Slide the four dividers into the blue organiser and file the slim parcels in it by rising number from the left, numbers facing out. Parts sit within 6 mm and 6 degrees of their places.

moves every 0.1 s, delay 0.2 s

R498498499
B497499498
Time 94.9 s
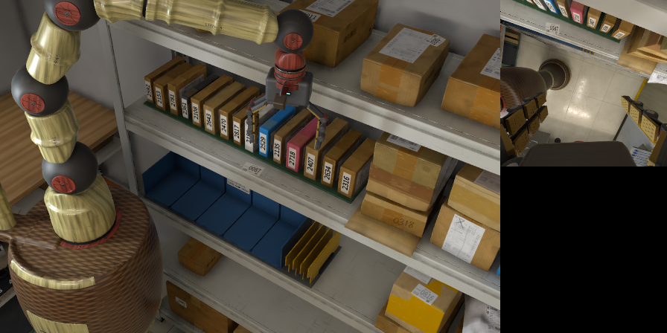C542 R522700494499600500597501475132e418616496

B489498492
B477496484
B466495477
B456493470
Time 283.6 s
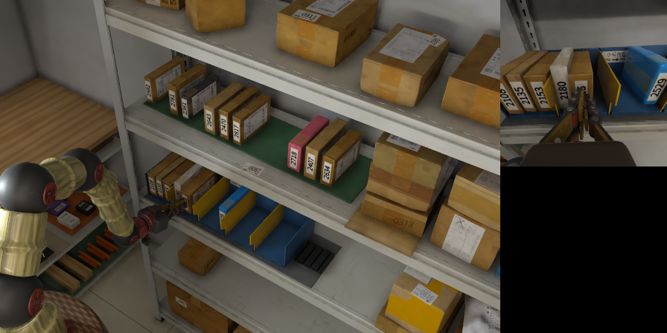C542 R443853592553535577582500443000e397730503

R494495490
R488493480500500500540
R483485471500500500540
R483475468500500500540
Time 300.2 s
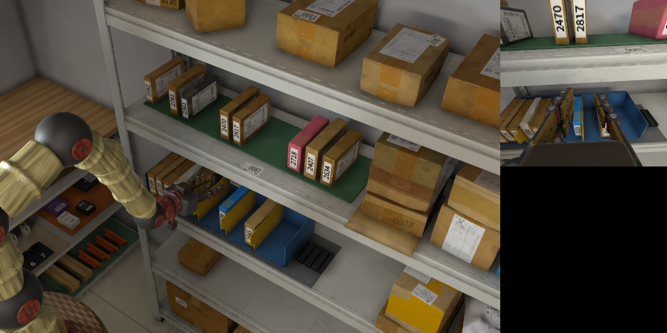C542 R472786556555535576581500442040e406670461

R487445511
R490446514
R495451520501501500500
R508467529
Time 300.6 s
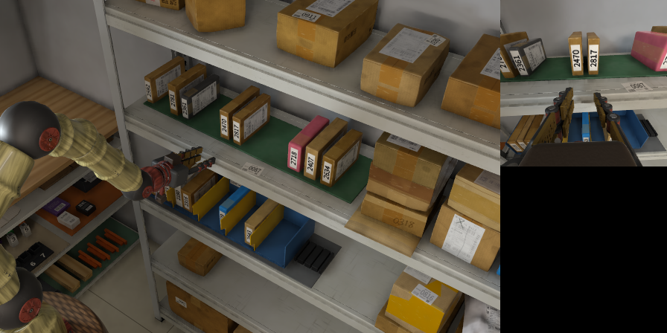C542 R466762562555534576581500442040e396658451

R519483537500500500500
R523495533
R518499523
R509499509
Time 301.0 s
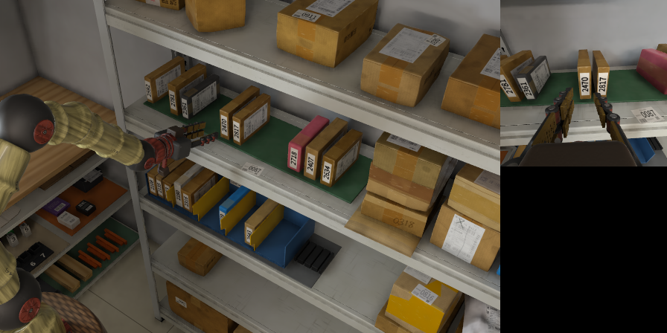C542 R473756575555535576581500441040e398658457

hold
hold
hold
hold
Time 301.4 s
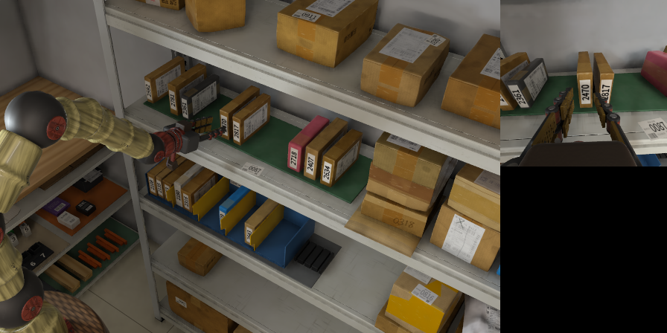C542 R475755578555534576581500441040e400659458

hold
R502499500
R502499499
hold
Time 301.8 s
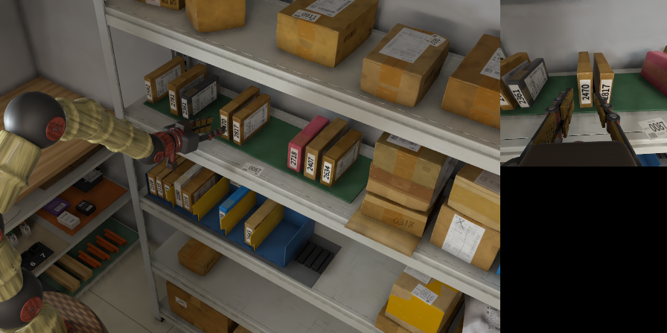C542 R475756578555534576581500441040e400659459

hold
R505500502500499500500
R510503508500498500500
R512504510500498500500
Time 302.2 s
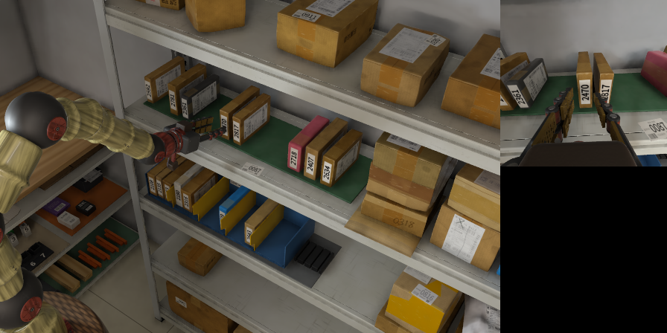C542 R476756579555534576581500442040e401660460

R510503509
R507502508
R506501508
R506502507
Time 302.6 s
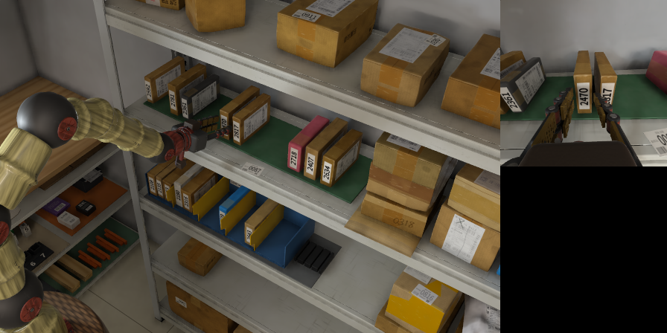C542 R480758584554534577582500443040e404663464

R506501507
R504501504
hold
hold
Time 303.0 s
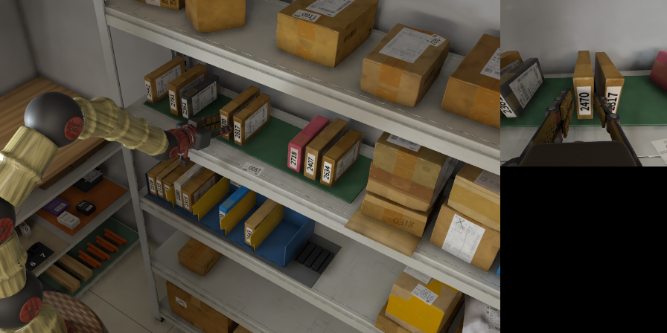C542 R482760587554534577582500443040e406665467

R500498497500500500460
hold
hold
hold
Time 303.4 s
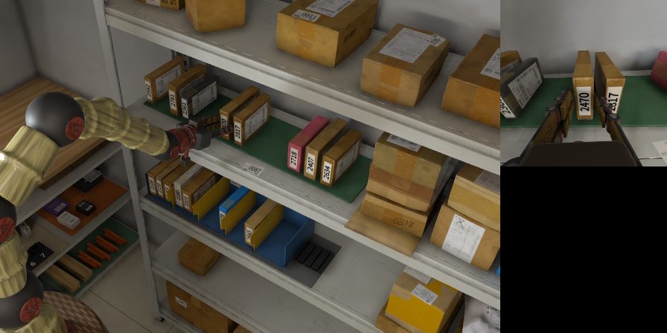C542 R482760587554534577582500443040e406665467

hold
hold
hold
hold
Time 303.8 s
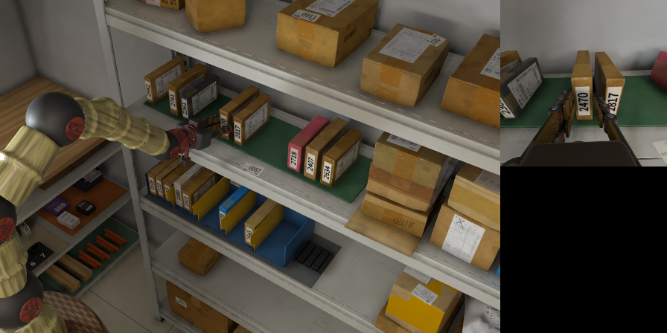C542 R483760587554534577582500443033e406665467

R499497497
R494495489
R486492478
R478490465
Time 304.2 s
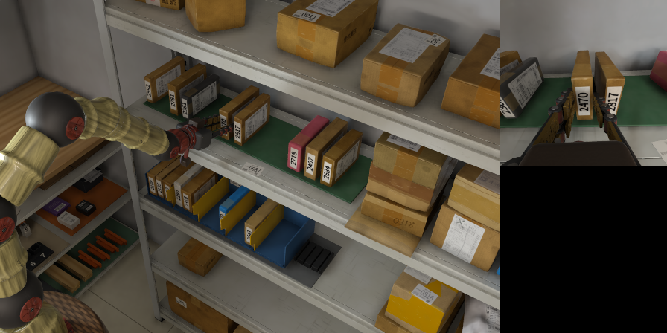C542 R481760585553535577582500443033e405664465

R472490457
R470492453
R470494453
R471495453
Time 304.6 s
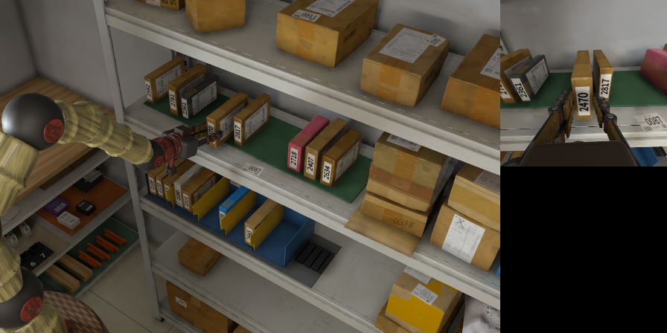C542 R468757567553535577582500443033e397657453

R470495453e478491465
R470496452e478492463
R469497452e479493463
R470502454e481495468
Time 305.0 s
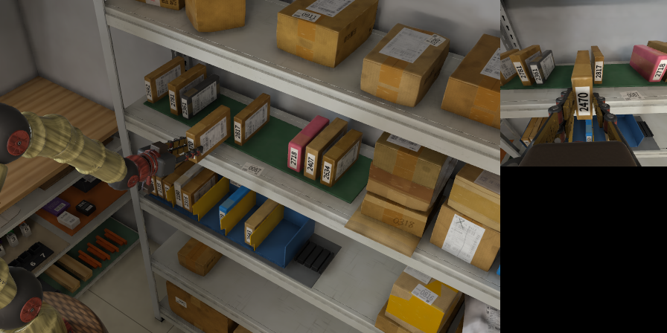C542 R457756550553535577582500443033e387652436

R472513458e487499477
R480530472500499500500
R488545488
R494555498
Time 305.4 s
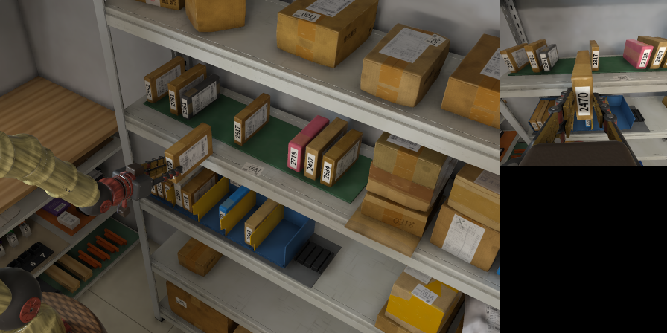C542 R444764533553535578583500444033e382652427

R496556501
R496555500
R494553498500500500500
R494553498
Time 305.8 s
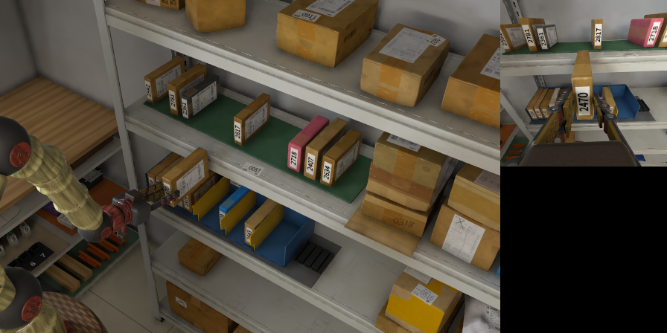C542 R443789534553535577583500444033e390664446

R495554499
R496555500
R496554501
R496554501
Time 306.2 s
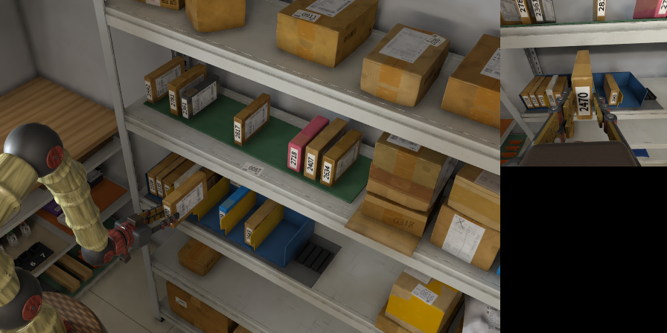C542 R441809535553535577583500444033e396683463

R495554500
R495554500
R496552502
R502545508
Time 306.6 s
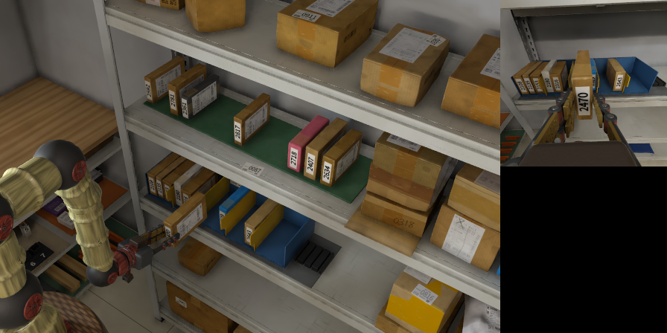C542 R439833536553535577583500444033e400705475

R508534515e513536527
R512517519e515519528
R513505519
R509497512
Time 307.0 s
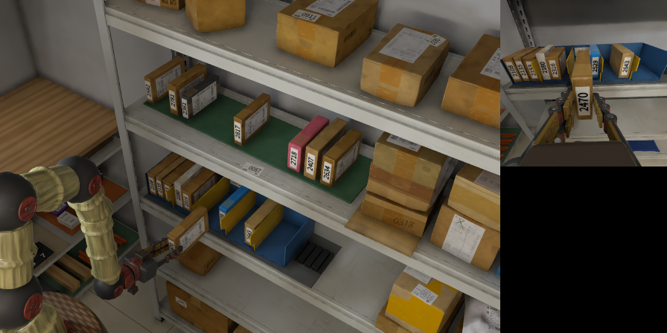C542 R441849541553535577583500444033e404720485

hold
R500496498
hold
hold
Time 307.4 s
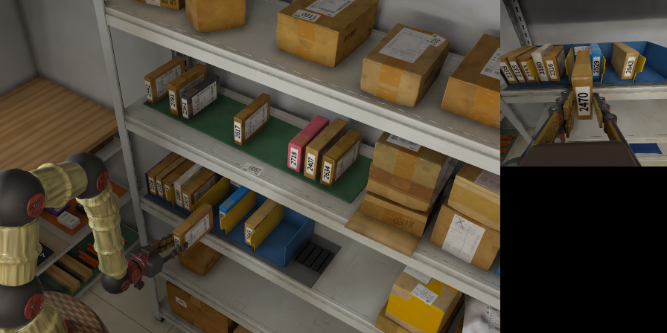C542 R443848545553535577583500444033e405720486

hold
R500498499
hold
R499497498
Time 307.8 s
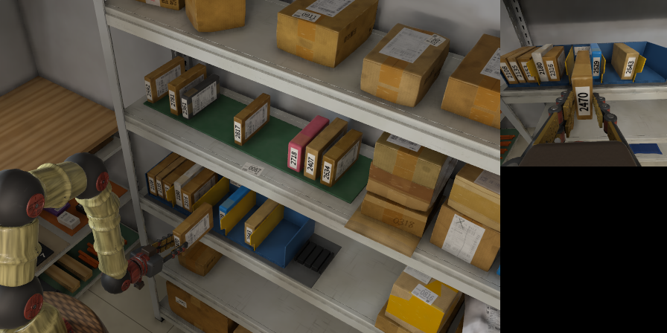C542 R444849545553535577583500444033e405720486

hold
hold
hold
R506499507
R512500515501499499500
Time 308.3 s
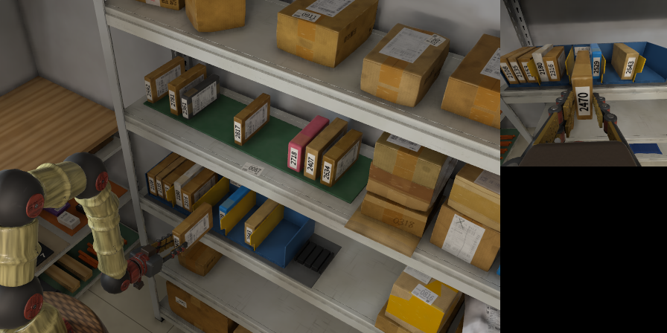C542 R443848545553535577583500444033e405719486

R518501522
R520501524
R522500525
R522500525
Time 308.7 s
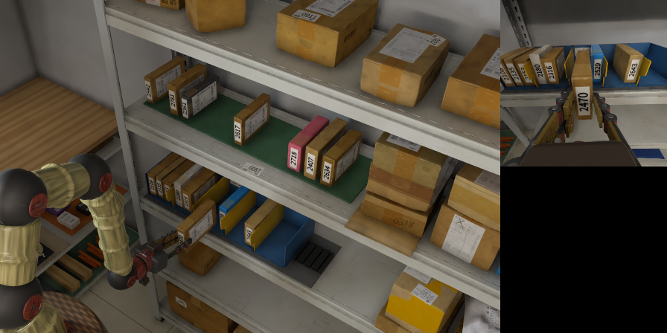C542 R450850554552535578583499445033e409722488

R523500525
R523500526
R523501525
R523501525
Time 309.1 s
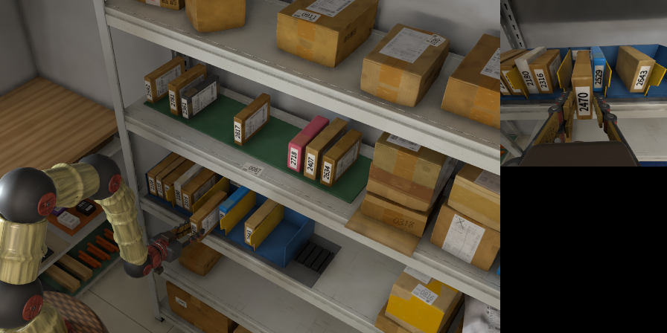C542 R459851564552535578583499444033e413725490

R519501521
R514502516500500501510
R507501507500500501505
hold
